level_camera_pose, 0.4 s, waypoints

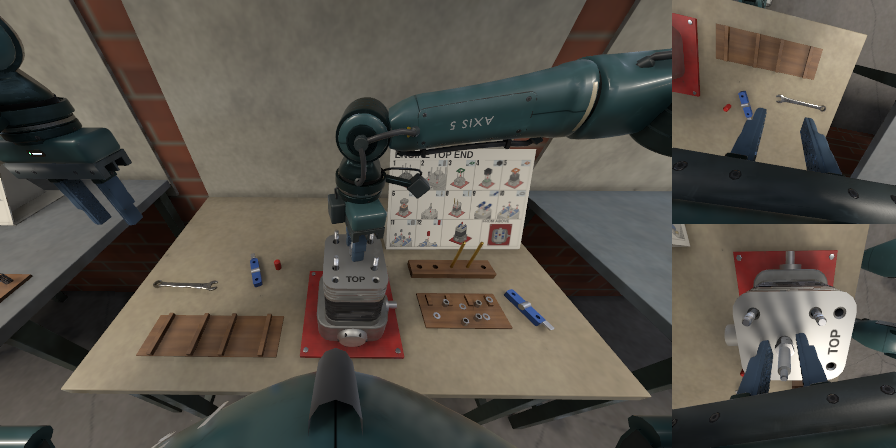R 35 301 280, 0 100 1, 21 1 -98, 28. L -333 212 263, 1 100 -1, -100 1 3, 40. Base. Head 0 41. Camera 528, 0 66 75, 100 0 0
R509575320500600501521501402028 L417553316501600499400501503040 B500500500 E500500

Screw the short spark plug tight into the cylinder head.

R509576320500600501592500461028
